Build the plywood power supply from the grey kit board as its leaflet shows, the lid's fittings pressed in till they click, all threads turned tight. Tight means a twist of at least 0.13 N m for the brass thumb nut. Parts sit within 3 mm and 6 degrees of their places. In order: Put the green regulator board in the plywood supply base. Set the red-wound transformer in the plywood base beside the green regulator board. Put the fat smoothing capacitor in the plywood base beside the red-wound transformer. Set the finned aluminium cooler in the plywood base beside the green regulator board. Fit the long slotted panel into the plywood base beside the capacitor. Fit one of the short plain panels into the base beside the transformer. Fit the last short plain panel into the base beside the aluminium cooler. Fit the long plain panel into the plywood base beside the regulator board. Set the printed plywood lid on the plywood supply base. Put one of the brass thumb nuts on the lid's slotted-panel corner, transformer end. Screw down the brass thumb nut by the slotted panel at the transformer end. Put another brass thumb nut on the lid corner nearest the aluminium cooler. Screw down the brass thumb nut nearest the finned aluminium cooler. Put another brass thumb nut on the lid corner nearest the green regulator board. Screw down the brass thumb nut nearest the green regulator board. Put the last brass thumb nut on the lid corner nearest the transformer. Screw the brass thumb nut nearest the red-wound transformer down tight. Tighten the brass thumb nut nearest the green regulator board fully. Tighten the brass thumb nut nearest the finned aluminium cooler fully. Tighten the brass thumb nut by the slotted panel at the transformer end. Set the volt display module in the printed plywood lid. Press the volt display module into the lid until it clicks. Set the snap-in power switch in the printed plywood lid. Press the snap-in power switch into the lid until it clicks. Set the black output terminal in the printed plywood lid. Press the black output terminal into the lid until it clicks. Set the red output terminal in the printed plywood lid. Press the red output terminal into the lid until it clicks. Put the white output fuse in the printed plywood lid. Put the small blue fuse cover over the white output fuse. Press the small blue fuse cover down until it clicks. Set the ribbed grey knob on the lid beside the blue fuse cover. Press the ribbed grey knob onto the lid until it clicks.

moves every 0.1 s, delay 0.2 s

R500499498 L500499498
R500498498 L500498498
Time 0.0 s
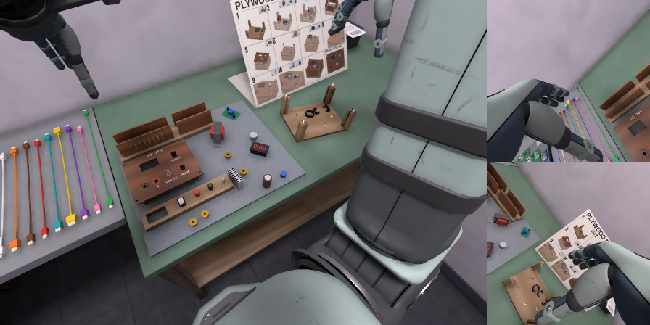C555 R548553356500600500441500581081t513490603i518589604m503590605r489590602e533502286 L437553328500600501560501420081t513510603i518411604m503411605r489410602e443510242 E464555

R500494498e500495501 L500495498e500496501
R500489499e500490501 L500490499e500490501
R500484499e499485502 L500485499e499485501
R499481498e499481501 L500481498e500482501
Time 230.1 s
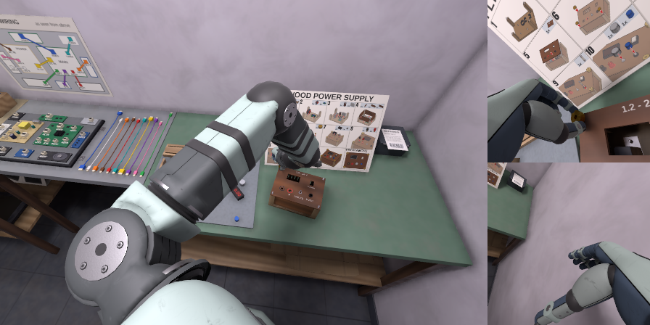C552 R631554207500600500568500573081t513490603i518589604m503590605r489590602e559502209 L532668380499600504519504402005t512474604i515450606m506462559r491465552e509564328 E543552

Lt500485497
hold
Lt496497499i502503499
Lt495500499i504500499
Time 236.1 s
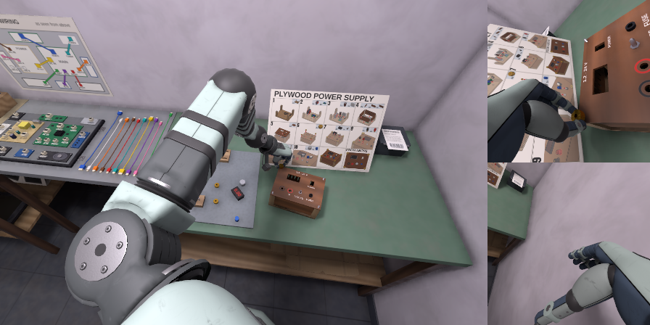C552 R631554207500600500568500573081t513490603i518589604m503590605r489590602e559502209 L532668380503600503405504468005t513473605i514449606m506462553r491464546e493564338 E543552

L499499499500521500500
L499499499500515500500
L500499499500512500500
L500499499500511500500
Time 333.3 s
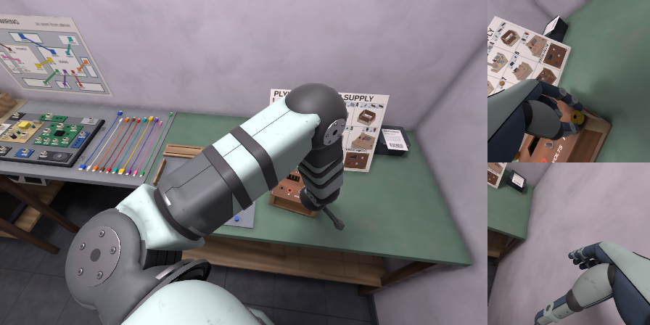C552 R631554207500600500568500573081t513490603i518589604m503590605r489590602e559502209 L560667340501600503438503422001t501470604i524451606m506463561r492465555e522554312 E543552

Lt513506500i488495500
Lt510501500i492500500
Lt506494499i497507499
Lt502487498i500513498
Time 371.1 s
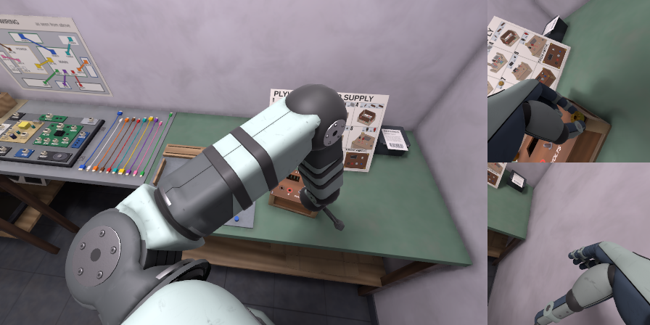C552 R631554207500600500568500573081t513490603i518589604m503590605r489590602e559502209 L560667340501600503438503422005t512473604i513448606m506463561r492465555e522554312 E543552

Lt498487497i504513496
Lt499486497
Li502513496
Lt501486497i500513496
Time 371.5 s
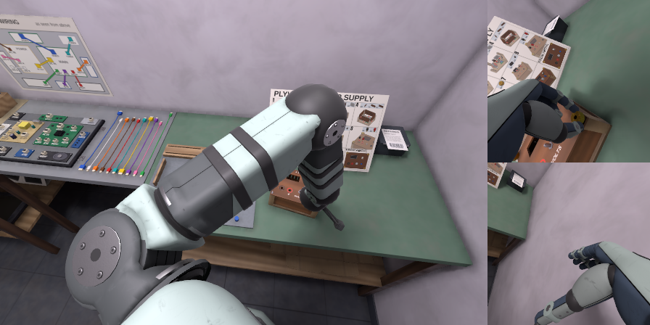C552 R631554207500600500568500573081t513490603i518589604m503590605r489590602e559502209 L560667340501600503438503422004t508472604i518449606m506463561r492465555e522554312 E543552

Lt496498500i503501500
Lt495500500i504498500
Lt495502500i504497500
Lt498503500i501496500
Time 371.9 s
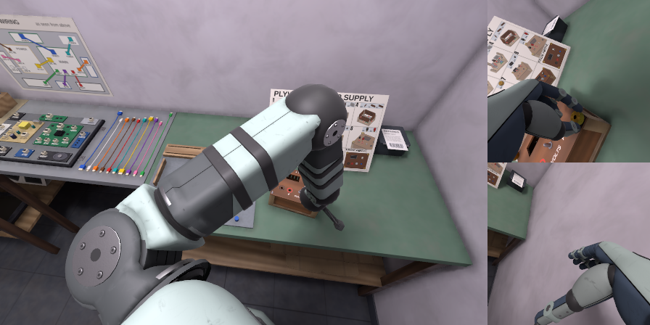C552 R631554207500600500568500573081t513490603i518589604m503590605r489590602e559502209 L560667340501600503438503422000t503470604i523452606m506463561r492465555e522554312 E543552

Lt504506500i496494500
Lt510507500i490493500
Lt513506500i488495500
Lt509501499i491499500
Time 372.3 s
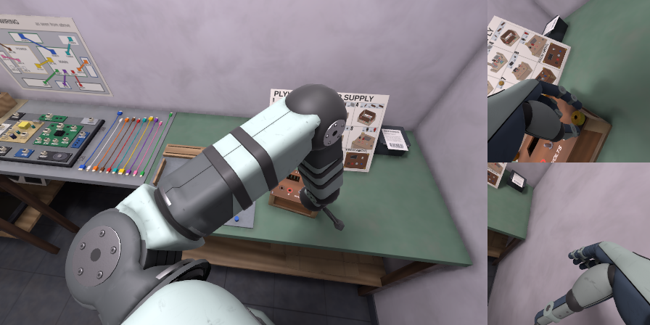C552 R631554207500600500568500573081t513490603i518589604m503590605r489590602e559502209 L560667340501600503438503422007t503474604i523447606m506463561r492465555e522554312 E543552

Lt505494498i496506499
Lt502488498i500513498
Lt501486497i502514497
Lt498489498
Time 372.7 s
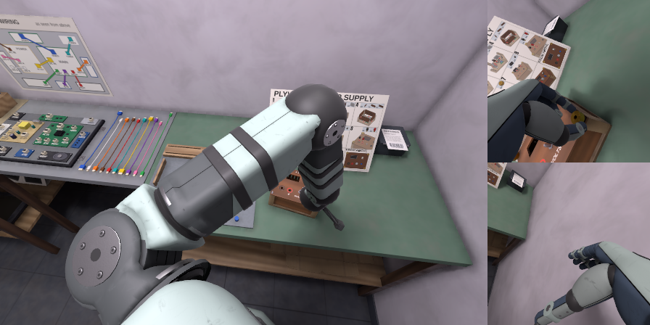C552 R631554207500600500568500573081t513490603i518589604m503590605r489590602e559502209 L560667340501600503438503422008t513474603i513446606m506463561r492465555e522554312 E543552

Li502512496
Lt497489497i503512496
Lt498488497
Lt498487497i504513496
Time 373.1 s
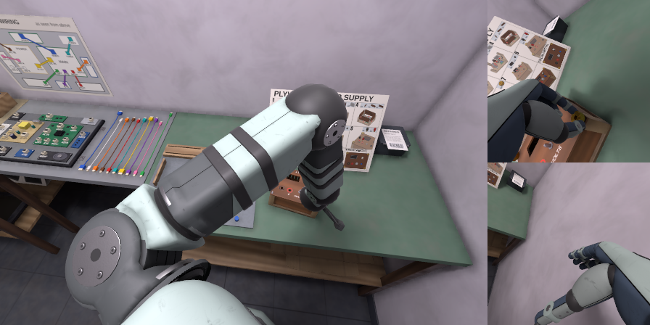C552 R631554207500600500568500573081t513490603i518589604m503590605r489590602e559502209 L560667340501600503438503422005t512473604i513448606m506463561r492465555e522554312 E543552

L498500500
Lt500486497i503513496
hold
Li499513497
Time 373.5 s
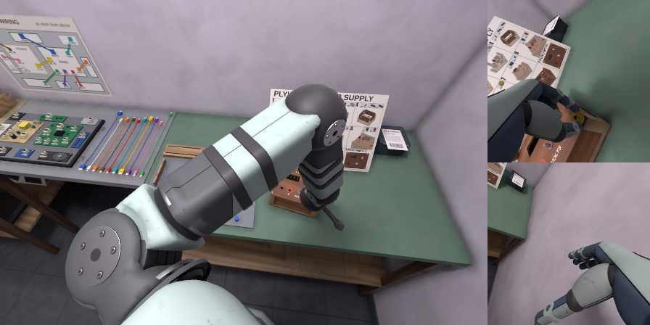C552 R631554207500600500568500573081t513490603i518589604m503590605r489590602e559502209 L560667340501600503438503422002t507471604i519450606m506463561r492465555e522554312 E543552

Lt496500500i503500500
Lt495503500i505497500
Lt496504500i504496500
Lt501506500i498494500
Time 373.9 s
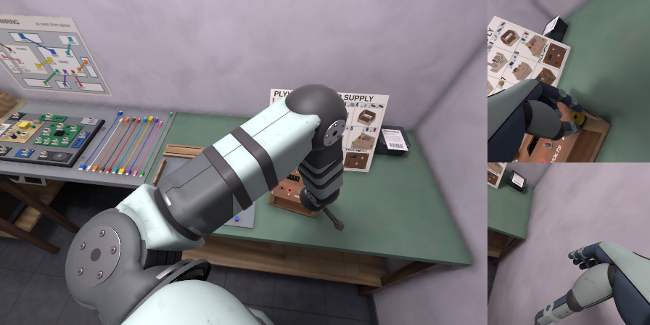C552 R631554207500600500568500573081t513490603i518589604m503590605r489590602e559502209 L560667340501600503438503422000t502469604i523452606m506463561r492465555e522554312 E543552

Lt508507500i492493500
Lt513506500i488494500
Lt512503500i490498500
Lt507497499i494504499
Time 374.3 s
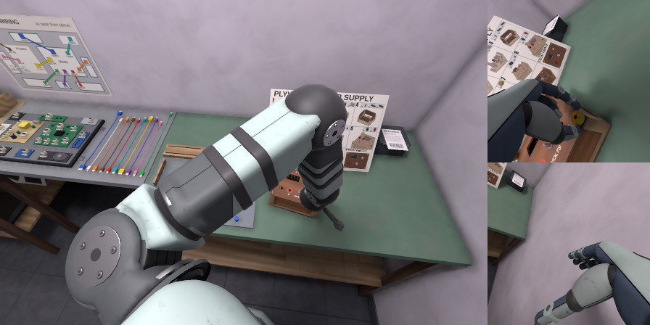C552 R631554207500600500568500573081t513490603i518589604m503590605r489590602e559502209 L560667340501600503438503422009t505475604i520445606m506463561r492465555e522554312 E543552

Lt503490498i499511498
Lt501486497i502514497
Lt498489498i502512498
Lt497490498i502511497
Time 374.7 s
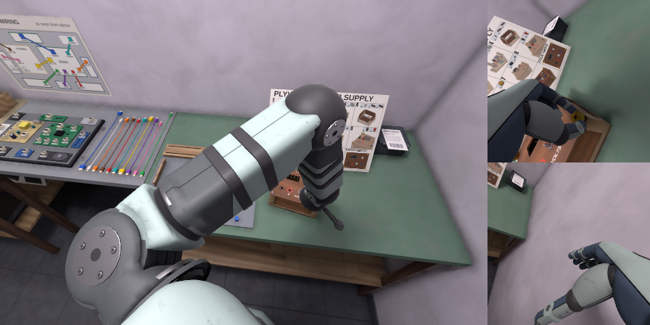C552 R631554207500600500568500573081t513490603i518589604m503590605r489590602e559502209 L560667340501600503438503422005t514473603i513448605m506463561r492465555e522554312 E543552

Lt497489497i502512496
Li503512496
Lt498488497
Lt498487497i503512496
